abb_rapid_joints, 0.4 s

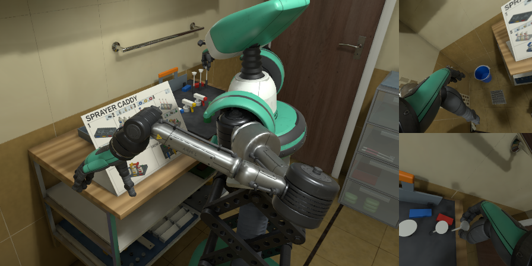R joints 111 89 -111 48 87 -50 12, 384 -820 136, -1 1 -100, 63 -77 -2, 16, tips 15 31 125, 24 61 126, 6 63 126, -10 40 66, -22 39 60. L joints 90 131 -62 133 106 -67 6, 302 438 282, -1 0 -100, -100 0 1, 96, tips 15 12 123, 21 -106 124, 4 -106 125, -12 -107 122, -28 -104 102. Torso joints 241. Base. Camera -43 959 797, 21 -83 -52, -96 -27 4
T_ROB_R: MoveAbsJ [111.4,88.7,-110.7,47.7,87.4,-49.8,12.2], vmax, fine, tool0;
T_ROB_R: g_MoveTo 16.4;
T_ROB_R: Set_thumb [15.2,30.6,124.9];
T_ROB_R: Set_index [24.0,61.5,125.7];
T_ROB_R: Set_middle [6.3,62.6,125.7];
T_ROB_R: Set_ring [-9.9,40.1,66.4];
T_ROB_R: Set_little [-21.7,39.4,59.7];
T_ROB_L: MoveAbsJ [89.9,130.6,-61.5,133.4,105.5,-66.5,6.5], vmax, fine, tool0;
T_ROB_L: g_MoveTo 96.0;
T_ROB_L: Set_thumb [15.1,12.0,123.1];
T_ROB_L: Set_index [21.1,-105.7,124.2];
T_ROB_L: Set_middle [4.0,-106.2,125.3];
T_ROB_L: Set_ring [-12.5,-106.9,121.5];
T_ROB_L: Set_little [-28.1,-104.4,102.2];
Set_torso [241.4];
Set_base [0.0,0.0,0.0];

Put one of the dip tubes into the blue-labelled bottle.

T_ROB_R: g_MoveTo 0.0;
T_ROB_R: Set_thumb [16.2,44.6,119.9];
T_ROB_R: Set_index [23.0,56.4,123.7];
T_ROB_R: Set_middle [6.3,57.6,122.6];
T_ROB_R: Set_ring [-9.9,40.1,61.3];
T_ROB_R: Set_little [-20.5,39.5,56.2];
